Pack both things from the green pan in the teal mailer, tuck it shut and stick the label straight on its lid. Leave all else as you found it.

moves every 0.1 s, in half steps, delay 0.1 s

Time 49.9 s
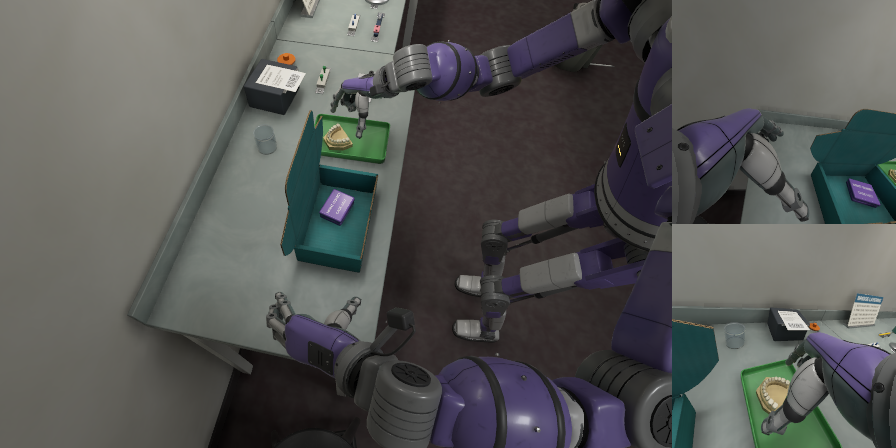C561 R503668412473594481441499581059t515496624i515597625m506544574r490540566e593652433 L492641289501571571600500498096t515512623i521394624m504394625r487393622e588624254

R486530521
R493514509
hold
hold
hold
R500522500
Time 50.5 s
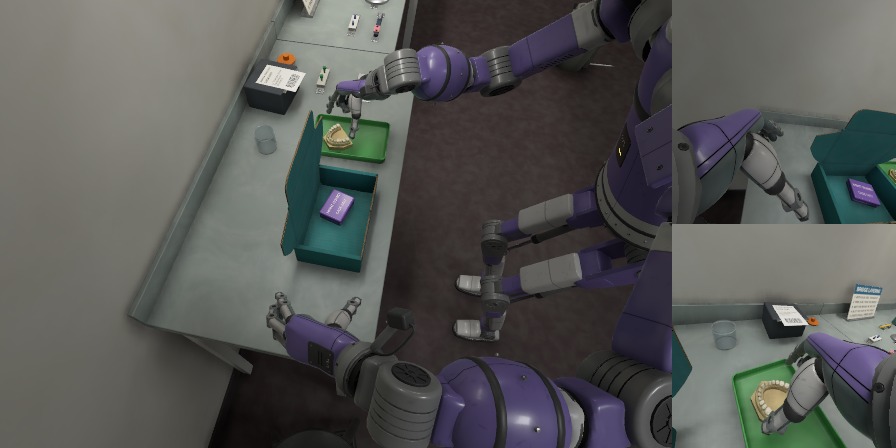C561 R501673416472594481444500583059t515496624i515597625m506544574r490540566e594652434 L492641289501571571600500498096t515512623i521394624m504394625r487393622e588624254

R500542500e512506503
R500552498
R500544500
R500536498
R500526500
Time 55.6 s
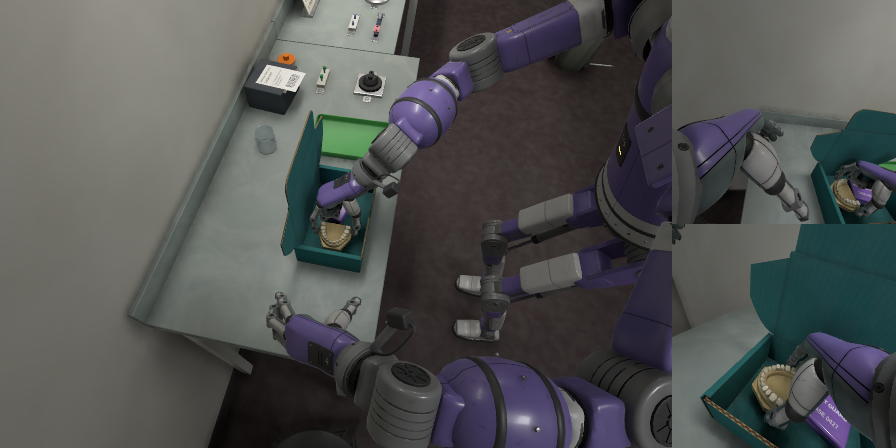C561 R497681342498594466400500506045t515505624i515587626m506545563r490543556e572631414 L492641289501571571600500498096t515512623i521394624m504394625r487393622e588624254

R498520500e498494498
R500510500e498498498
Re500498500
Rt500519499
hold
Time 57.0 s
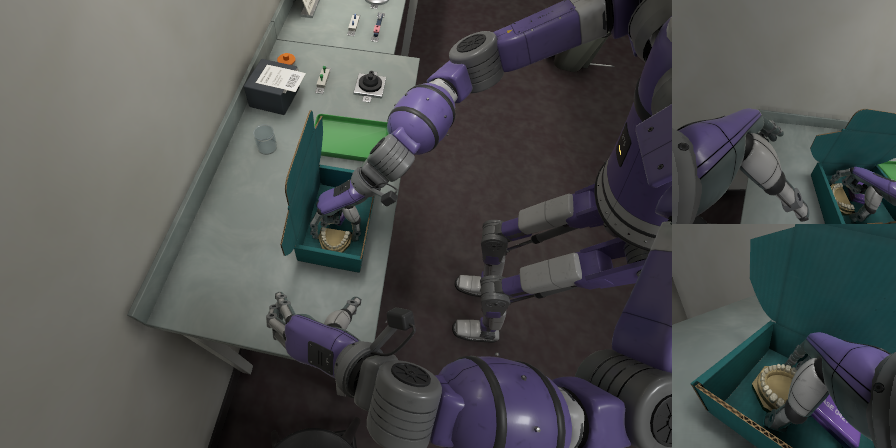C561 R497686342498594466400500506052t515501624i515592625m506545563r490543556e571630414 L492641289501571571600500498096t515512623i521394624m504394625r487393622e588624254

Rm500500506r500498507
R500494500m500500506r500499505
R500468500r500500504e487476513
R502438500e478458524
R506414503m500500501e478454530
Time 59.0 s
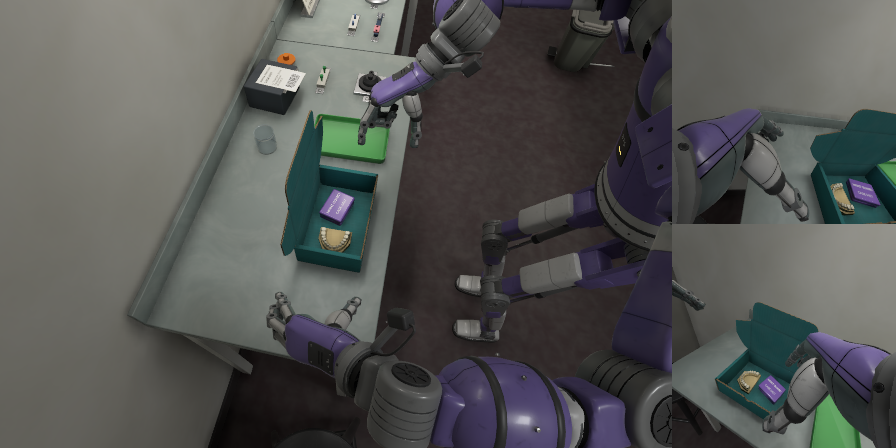C561 R523634365498594466400500507056t515498624i515595625m506544574r490540566e572609449 L492641289501571571600500498096t515512623i521394624m504394625r487393622e588624254

R498502500
R498512500e499530494 L500512500e498516504
R500530500500500498500e499570486 L500530500500500498500e497536506
R502546498e496598480 L500548500e497554506
R500552498e498602478 L500552500e496558504
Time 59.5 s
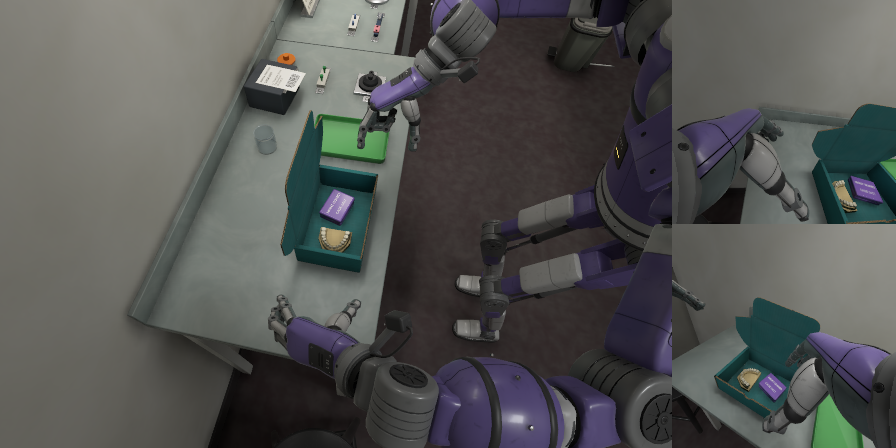C561 R522638365499594466400501507056t515498624i515595625m506544574r490540566e572616447 L492645289502571571600499498096t515512623i521394624m504394625r487393622e588627255

R500552500e500596480 L500552500e498558504
R500546500500500500500e498582482 L500544500e498552502
R500540500e497572484 L500540500e498548500
R500538500e497568484 L500538500e498546500
R500540500e499570484 L500540500e498548502
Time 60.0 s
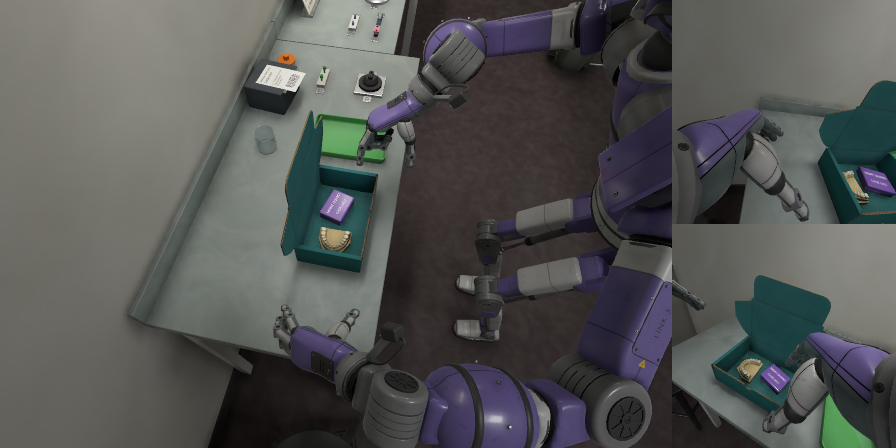C561 R522651365499594466400501507056t515498624i515595625m506544574r490540566e572639442 L492658289502571571600499498096t515512623i521394624m504394625r487393622e587641256

R500540498e498568482 L500538500e498546502
R498538500500500502500e500566480 L500536500e498544502
R500536500e502568478 L500534500e498544502
R500526500e498562474 L500526500500500502500e498540500
R500514500e498550472 Le496530500
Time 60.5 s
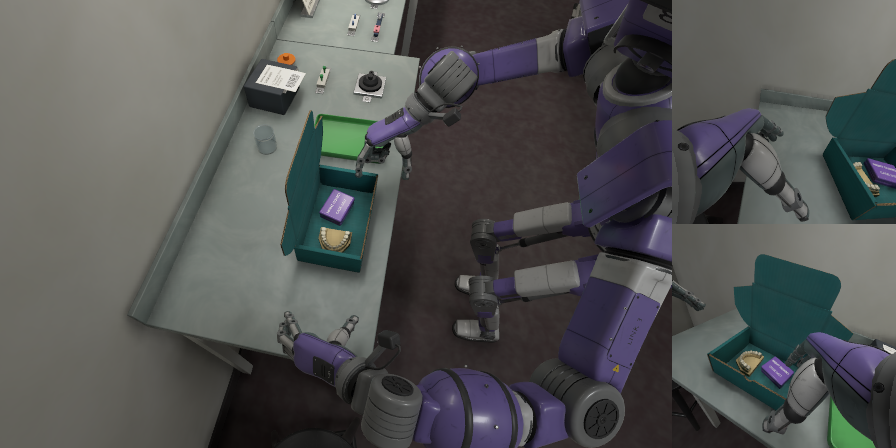C561 R522660365498594465400501506056t515498624i515595625m506544574r490540566e572657438 L492667289502571571600499498096t515512623i521394624m504394625r487393622e587653256

Re500528478
hold
hold
hold
hold
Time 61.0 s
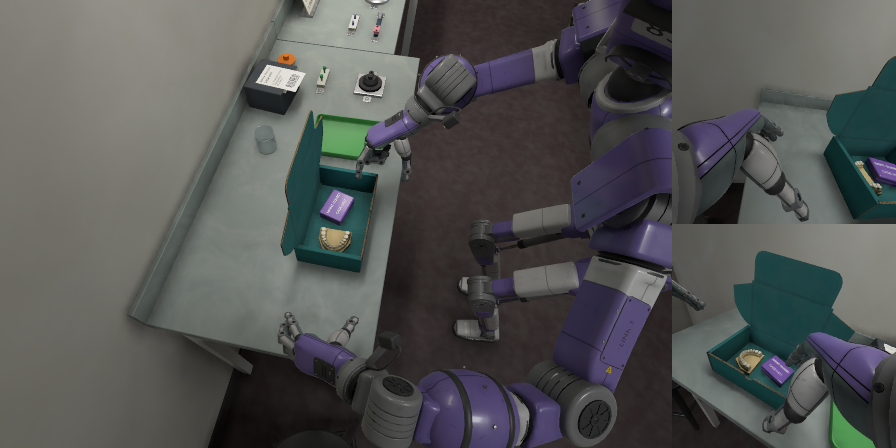C561 R522661365498594466400500506056t515498624i515595625m506544574r490540566e572663433 L492668289501571571600500498096t515512623i521394624m504394625r487393622e586657256

B497503500
B489510500
B479519499
B471526499
B467530499
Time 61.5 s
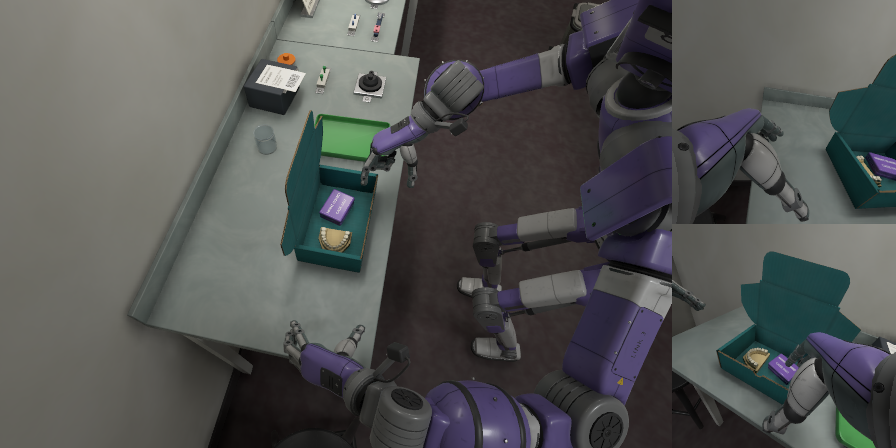C561 R528661357498594465400500507056t515498624i515595625m506544574r490540566e578663426 L497668281502571571600500498096t515512623i521394624m504394625r487393622e592657248

B467530499
B471527499
B478521500
B486513500
hold
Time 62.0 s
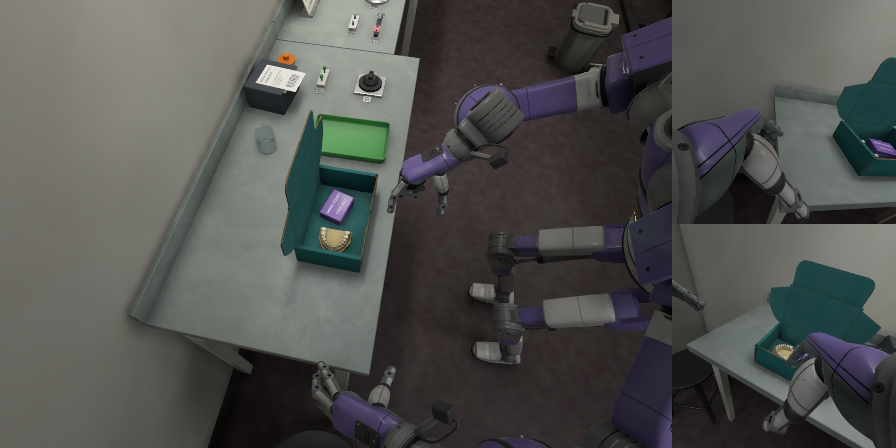C561 R539661342498594466400500507056t515498624i515595625m506544574r490540566e588663412 L508668267501571571600500498096t515512623i521394624m504394625r487393622e601657235

hold
hold
hold
L500500498
hold
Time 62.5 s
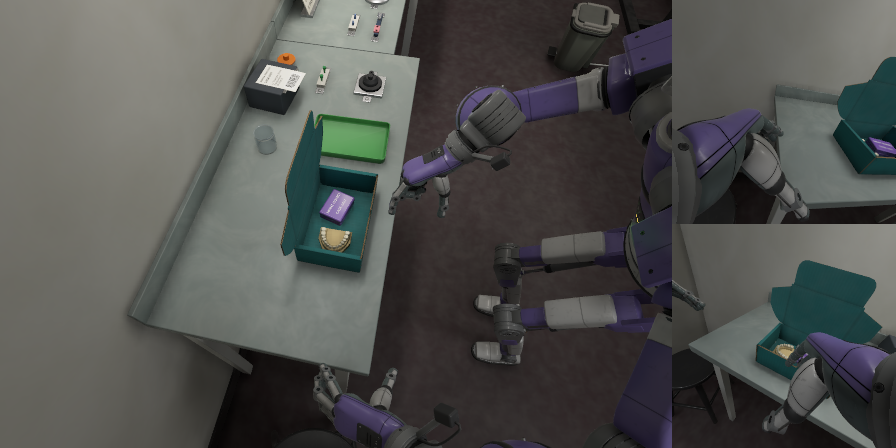C561 R539661342498594466400500507056t515498624i515595625m506544574r490540566e589663411 L508668267502571571600500498096t515512623i521394624m504394625r487393622e602657234

hold
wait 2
Ri501501500
Rt500498500i502503500m499500510r500499504
Rt500494500i504507500m498512532r499500523
Rt500491499i505508499m498541547r498525549
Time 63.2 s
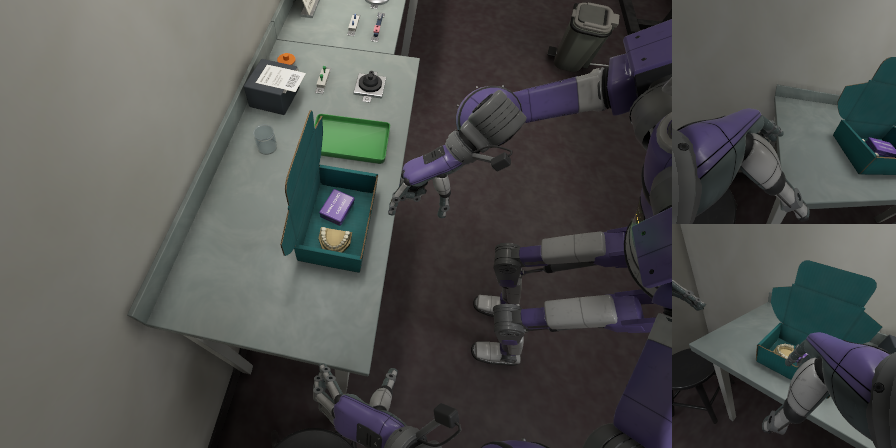C561 R539661342498594466400500507058t515497624i516597625m506543580r490539568e589663411 L508668267502571571600500498096t515512623i521394624m504394625r487393622e602657234

Rt500492499i504507499m499554539r498552552
Rm499549520r498565532
Rm500529504r499541509
Rm500513500r500521498
Rr500508498
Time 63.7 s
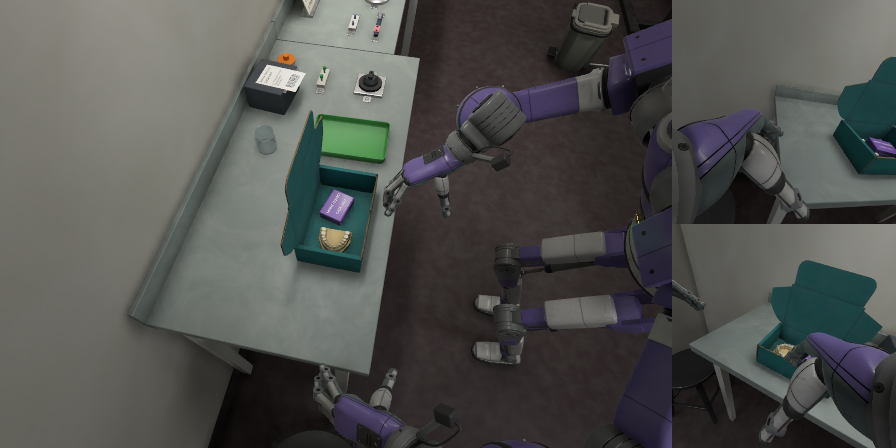C561 R539661342498594466400500507096t515488623i520604625m504604626r487601623e589663411 L508668267502571571600500498096t515512623i521394624m504394625r487393622e602657234

R497492510t500504502i501495501m500494500r500499499e497490514 L501500508t500495501i500505501m500505500r500505500
R491478535t500510502i501489501m500489500r500490499e495470541 L502498526t500490501i500510501m500511500r500511500
R493464565500502504500t500512501i500489500m500489499r500489500e503466562 L504496550498502500500t500489501i500512501m500512500r500512500
R508458596499500506500t500512501m500489500r500489500 L506492568496504500500t500487500i500512500m500512500r500512500
R523456612497498508500i500493499m500488500r500488500 L507490580496506500500t500488500i500511500m500512500r500512500
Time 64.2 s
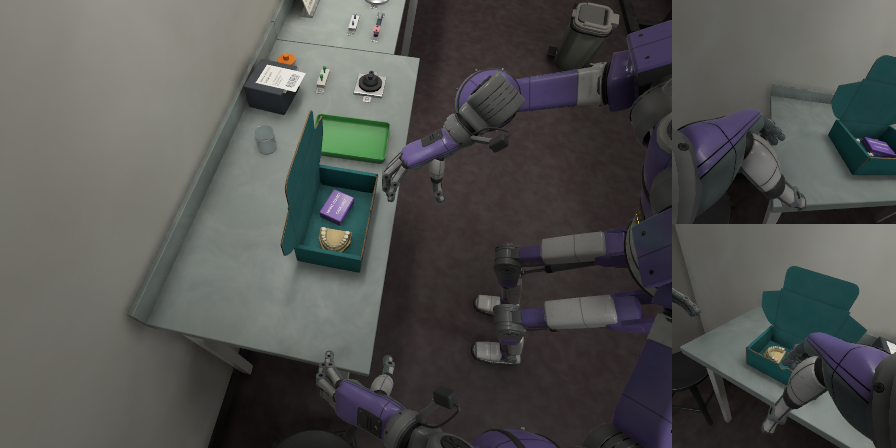C561 R538656351496594466400499507081t515497625i521592626m504595625r488595622e589659418 L508668273502572570600500497081t515502624i521406626m504405625r488404622e602658234

R528454620495498510500i500489500m500488500r500488500 L509486588494506501500t500488500i500511500m500512500r500512500
R511446605493498513500t500502498i500488500m500488500r500488500 L510486592494506501500t500487500i500512500m500512500r500512500
R476432578491496515500t500507499i500488500m500488500r500488500 L508486594492508501500t500488500i500512500m500512500r500512500
R439422539493498515500t500509500i500488500m500488500r500488500 L506488592492508501500t500490500i500512500m500512500r500512500
R412424499499502510500t500511500i500488500m500488500r500488500 L506488590492508501500t500491500i500512500m500512500r500512500
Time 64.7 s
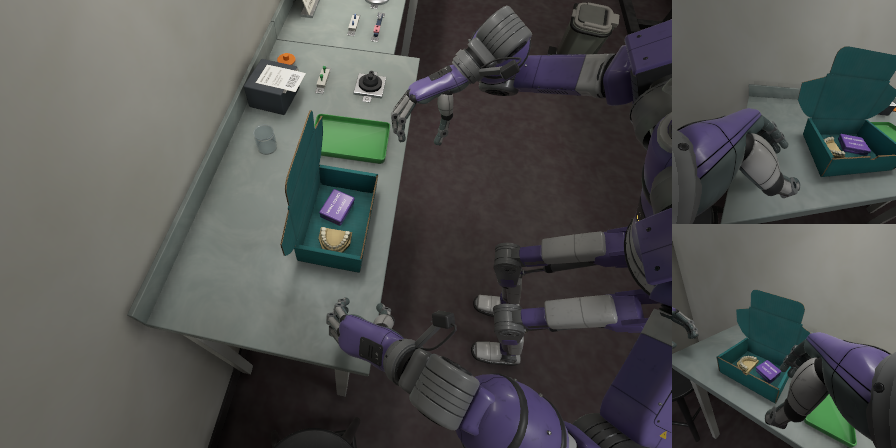C561 R538641376487591460401488505054t515507625i521577625m504576625r488576622e599656437 L511664296506576565600500491044t515483624i521424626m504423625r488423622e597658237

R399432468506508505500t500511500i500493500m500495500r500495500 L508488590494508502500t500491500i500506500m500510500r500510500
R396438453512512501500t500511500i500495500m500495500r500495500 L508486590494508502500t500491500i500506500m500505500r500505500
R394440451518516500500t500511500i500497500 L508488590494508501500t500497500m500504500r500503500
R390442453522516498500t500501500m500498500e439392423 L508488590494508501500t500499500i500501500m500501500
R386446461522516500500t501506498i500494499m500497499e454380428 L509492590494508501500t500495499i500504499m500503499
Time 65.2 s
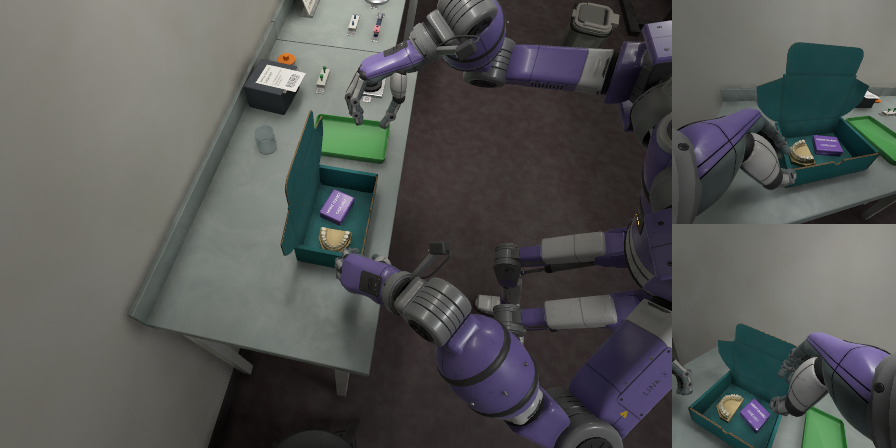C561 R511624369482594469402485512028t515523625i521567625m504566625r488566622e582638424 L512661320510580560599500484023t515473625i521435626m504435625r488434622e586660246

R386452475518514500500t500504500i500499500m500499500e469392422 L509500580494506501500t500499500i500501500m500501500
R396466485514512503500t500507499i500498500m500498500 L508510568496504500500t500496499i500503499
R423494486508508503500t501511498i500496499m500498499 L506520548t500501500i500499500m500499500
R449512488t500499500i500501500m500501500 L504522530
R475514494502502504500t500498501 L501514514
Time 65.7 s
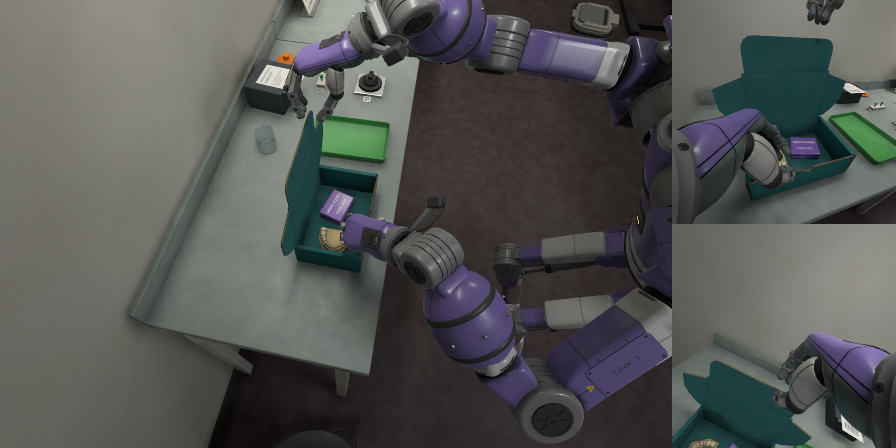C561 R487616364481597482403484519015t516532623i521562625m504563625r488566622e574614404 L514664337512582556598500480019t515470624i521437625m504436625r488435622e578662257

R492506497
L500500500
hold
hold
hold
R500520502500500504500 L500522500
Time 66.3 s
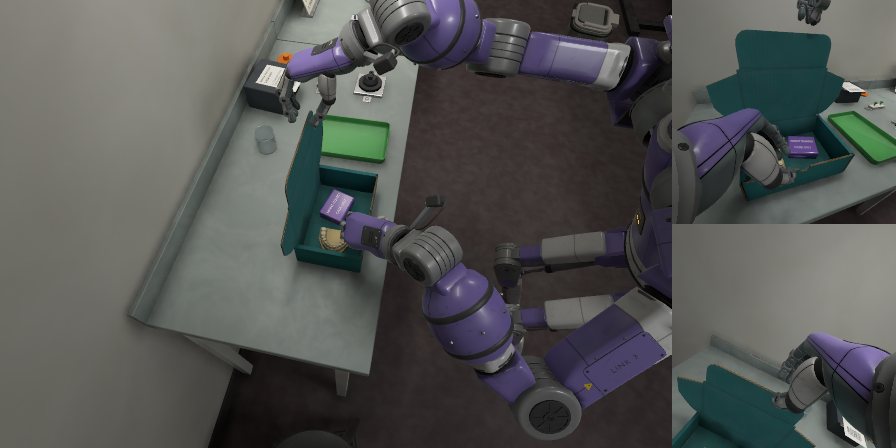C561 R485617363479596483403483520022t515528625i521565625m504565625r488566622e573614402 L514665338512582556598500480020t515471624i521436625m504435625r488435622e578663258

R500538502501500508500 L500546500
R500550502503502510500 L500558502
R502544498503500510500 L500552502
R502528498501500506500 L500534500
hold
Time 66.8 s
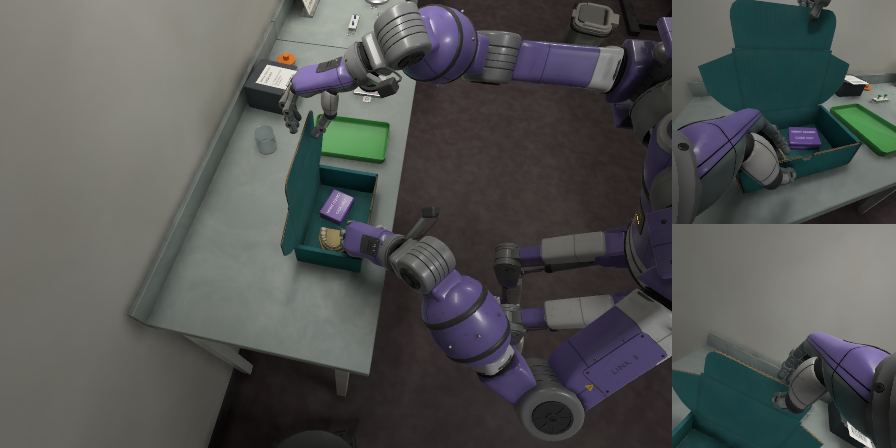C561 R485626363473595485405476520022t515528625i521565625m504566625r488566622e574623406 L514675338512582556598500480020t515471624i521436625m504435625r488435622e582667258

hold
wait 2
Rt500504500i500498500m500497500r500497500 Lt500498500i500502500m500502500r500503500
Rt500506500i500496500m500495500r500495500 Lt500496500i500504500m500504500r500505500
Ri500495500r500495500 Lm500504500r500505500
Rt500505500i500495500m500495500r500494500 Lt500496500i500504500m500504500r500505500
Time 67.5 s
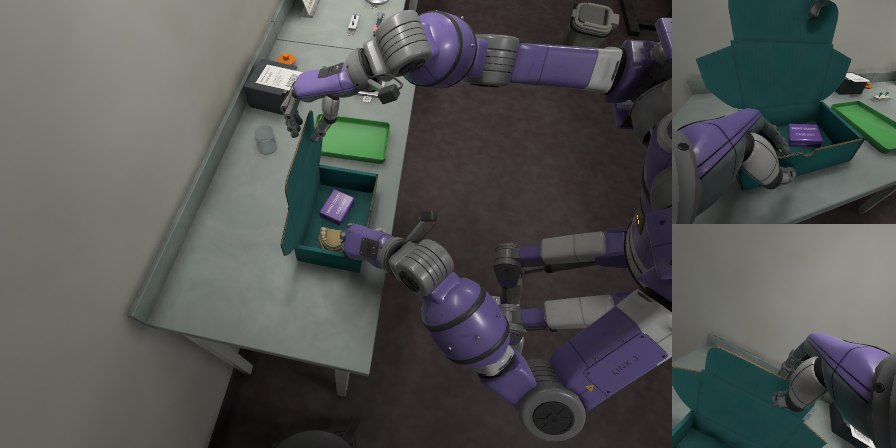C561 R485627363472595484405475520015t515532625i521562625m504562625r488562622e574624406 L514676338512582556598500480015t515468624i521438625m504438625r488438622e583668258

Rt500505500i500495500m500495500r500494500 Lt500497500i500504500m500504500r500505500
Rt500505500i500495500m500495500r500494500 Lt500497500i500504500m500504500r500505500
Rt500505500i500495500m500495500r500494500 Lt500497500i500504500m500504500r500505500
Rt500505500i500495500m500495500r500495500 Lt500497500i500505500m500505500r500506500
Rt500505500i500495500m500495500 Lt500497500i500505500m500505500r500501500
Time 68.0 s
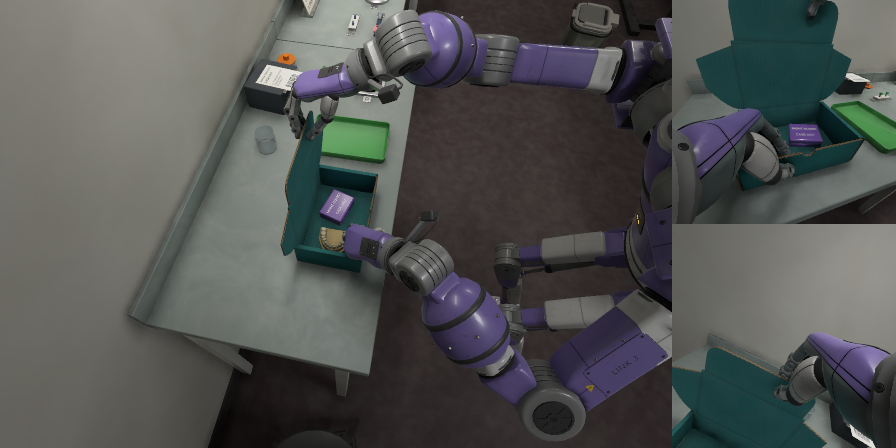C561 R485627363472595484405475520002t515538625i521556626m504556625r487555622e574624406 L514676338512582557598500480006t515464624i521443625m504443625r487444622e583668258

Rt500505498i500498499m500500499r500498499 Lt500496500i500505500m500505500
Rt501512495i500495497m500499498r500497499 Li500501500m500501500r500499499
Rt502518492i499492496m500497497r501496498 Lt500495499i500503499m500501499r500502499
Lt501489496i499507497m500503498
Ri499491496m500496498 Lt501484493i499510495m500505497
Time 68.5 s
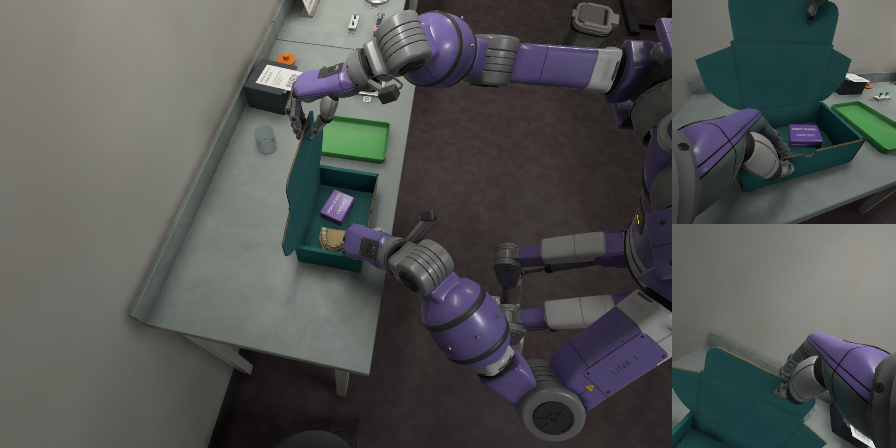C561 R485627363472595485405476520000t516540624i521554625m504554625r487553622e574624406 L514676338512582557598500480000t516461624i521447626m504446625r487447622e583668258

R500500502500500502500t501516494 Lr501502499
R506500499503500512500 Lt501484494i499510496m501506497
R512502499506502524500i500491497 Lm501506498
R518504497507500532500
R522506496507500536500e517544541 Lt502484494
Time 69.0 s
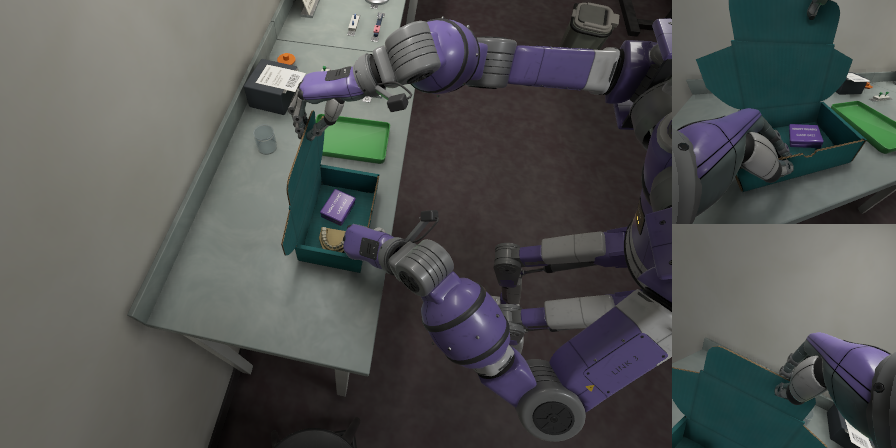C561 R486627363459590488410462519000t516540624i521554625m503554625r488553622e576630411 L514676338512582556598500480000t515461624i520448625m504447625r488447621e583668258

R524508494507500536500e519542539
R524512494507500536500
R520516494507500534500
R520520494507500534500
R520526496507500536500i499489496
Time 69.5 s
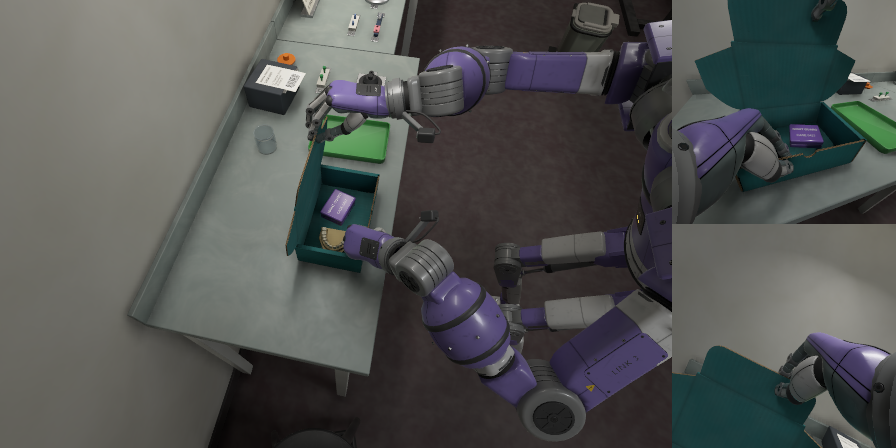C561 R491628362433574493426434515000t516541624i522555626m503554625r488553622e581641419 L514676338512582556598500480000t515461624i520448625m504447625r488447621e583668258

R518532497507500534500
R514538497507502534500i498487494e525550512
R512544497507502534500
R506552498509502531500i498488495r500496498
R500556500507502532500
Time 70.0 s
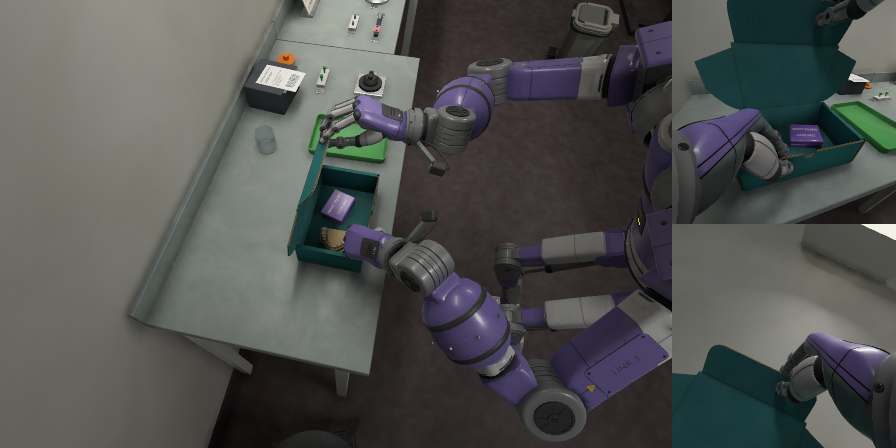C561 R496632361413549497451413510000t516544623i520557626m503556625r487555623e587653422 L514676338511582557598500480000t515461624i520448625m504447626r488447621e583668258

R496552502506502528500
R496540502506500522500
R494526502503500512500t502515494i500491497m501494498
hold
hold
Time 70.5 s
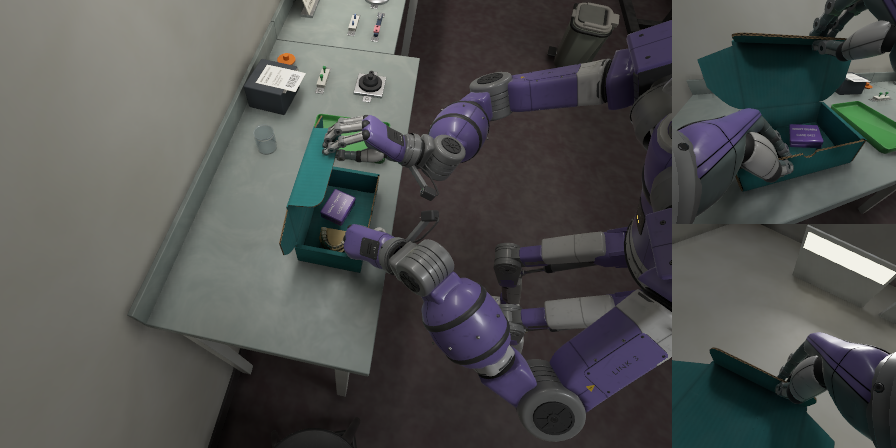C561 R496638361406533498467406506000t515542624i521555625m504556625r487556623e592661422 L514676338512582556598500480000t515461624i520448625m504447626r488447621e583668258

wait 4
L498502502
hold
Rt503517493r501495498
hold
hold
R494512501t501509497i500496499m500497499r501498499
R494514501t499500500i500499500m500499500r499500500
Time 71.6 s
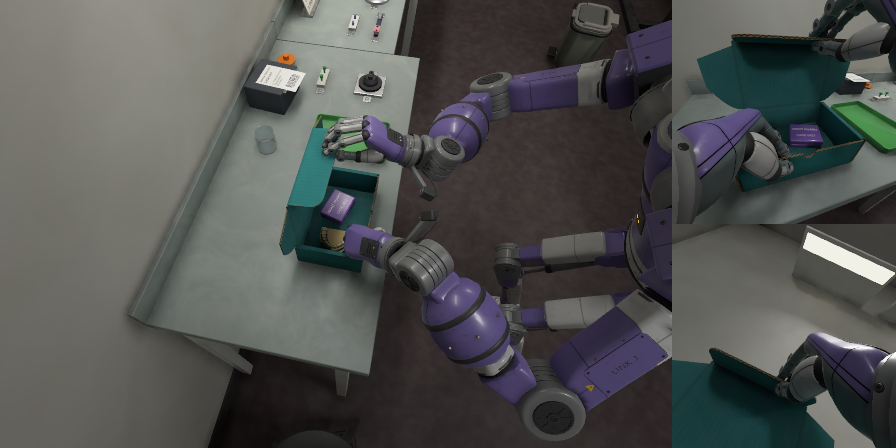C561 R496638361406533498467406506000t515542624i521555625m504556625r487556623e592661422 L514676338512582556598500480000t515461624i520448625m504447625r488447621e582668258

R494518501t500499500i500501500m500501500r500501500
R494518502t500499500i500502500m500502500r500501500
R496518502t500498500i500502500m500502500r500502500
R498518500t500497500i500502500m500502500r500502499 Lt503484494i500509497m500506497r499501500
R500522500t500491500i500508499m500507499r500508499e502504500
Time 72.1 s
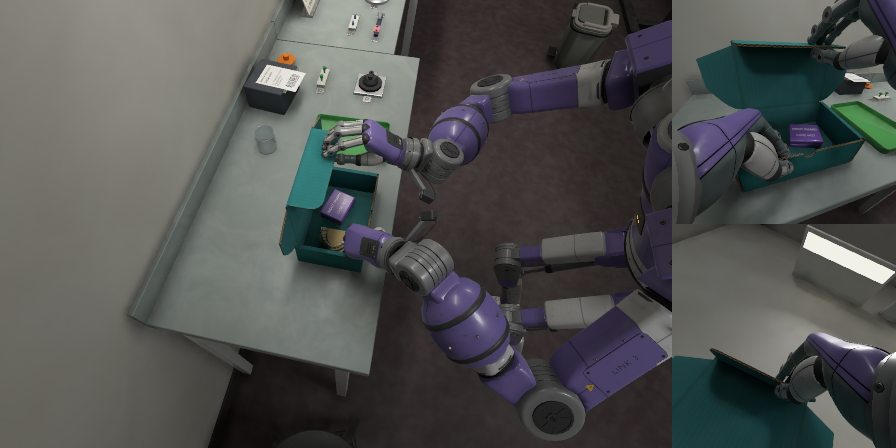C561 R496641361406533498467406507005t515539624i521558626m503560626r486560623e592662422 L514676338512582557598500480000t515461624i520448625m504448625r488447621e582668258

R500524500t500487500i500513499m501512499r501507498e504504500
R498526502i500513498m501511498r501508498e504506500
R498528502i500509499m501508499r502507498
R494528502i500501500
R488526503i500497501r501500499
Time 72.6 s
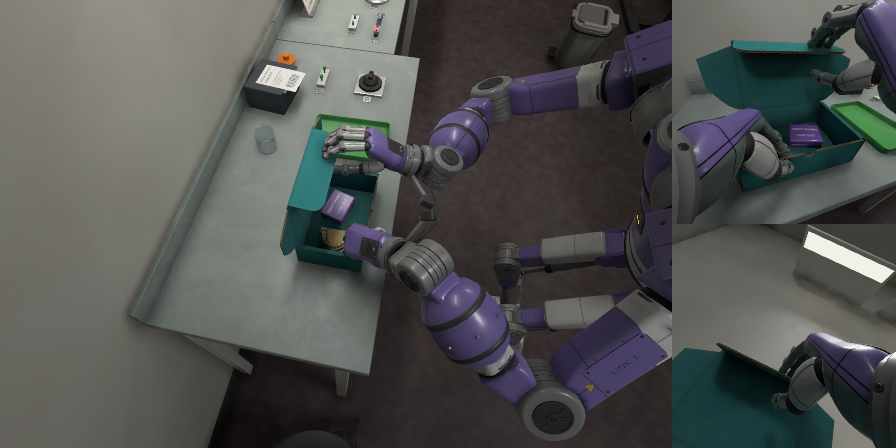C561 R497646361406533498467406507033t515526624i521574624m504575624r488574621e593663422 L514676338512582557598500480000t516461624i521448626m504448625r487447622e582668258

R484524503i500495501m500497500r500497499
R482524503i500494500m500495500r500496500
R486518503i500494500m500494500r500496500
R492510503m500493500r500495500
R506490499497502490500i500497500m500492500r500494500
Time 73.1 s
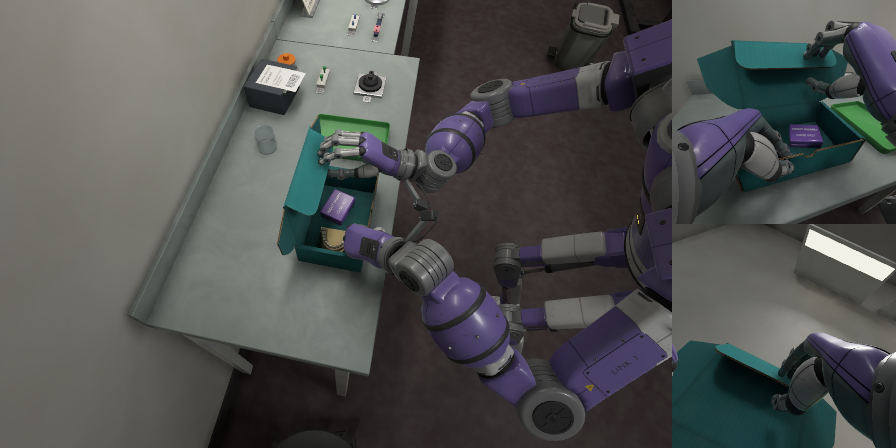C561 R495649361406533498467406507031t515525624i521568626m504575625r488573621e594665421 L514676338512582557598500480000t516461624i521448626m504448625r487447622e582668258

R520470498497502482500m500491499r500494500
R526452496494502472500i500501500e483466513
R526442496493500464500i500502500m500494499r499497500
R526428496493500462500r499501501
R528422494493500462500m499500500
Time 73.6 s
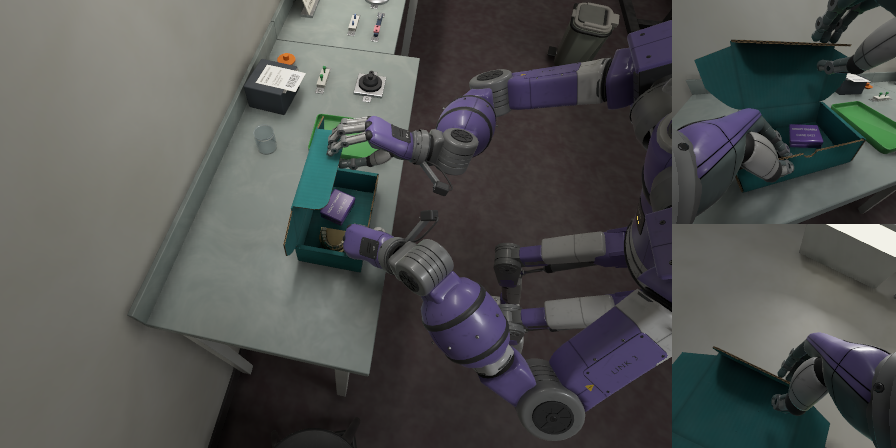C561 R501637360416554497446417512026t515526624i521568626m504566625r487567621e589656423 L514676338512582557598500480000t516461624i521448626m504448625r487447622e582668258

R525430492493500466500m500503501e463440491
R523448492494498472500
R516470497497500482500
R506484499499500490500 Lt501484494r501502499
R500496500500500496500
